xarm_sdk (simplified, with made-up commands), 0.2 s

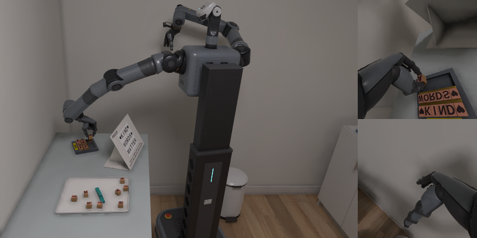R 499 86 551, 0 0 -100, 100 0 0, 96, tips 17 -13 122, 29 106 123, 6 107 125, -18 107 121. L 276 616 66, 0 0 -100, -43 90 0, 7, tips 17 -29 123, 25 -62 125, 6 -45 63, -14 -42 56. Base. Camera -1387 691 959, 85 -32 -42, -32 -94 8
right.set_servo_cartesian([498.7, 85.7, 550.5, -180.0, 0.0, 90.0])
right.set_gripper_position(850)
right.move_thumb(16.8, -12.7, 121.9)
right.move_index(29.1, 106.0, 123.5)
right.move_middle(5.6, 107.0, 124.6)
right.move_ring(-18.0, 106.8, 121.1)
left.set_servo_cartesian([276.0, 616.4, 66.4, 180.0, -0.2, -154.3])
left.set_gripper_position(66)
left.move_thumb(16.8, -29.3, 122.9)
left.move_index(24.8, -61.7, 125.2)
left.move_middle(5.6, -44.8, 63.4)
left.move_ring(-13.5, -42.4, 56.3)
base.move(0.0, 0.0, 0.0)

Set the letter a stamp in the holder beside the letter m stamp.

right.set_servo_cartesian([498.0, 85.6, 550.7, -180.0, 0.0, 90.0])
left.set_servo_cartesian([275.3, 616.7, 66.2, 179.9, 0.0, -154.5])
left.set_gripper_position(0)
left.move_thumb(19.4, -39.6, 120.1)
left.move_index(23.8, -50.8, 121.7)
left.move_middle(5.6, -44.9, 63.5)
left.move_ring(-13.3, -41.6, 56.7)
base.move(0.1, 0.0, 0.0)
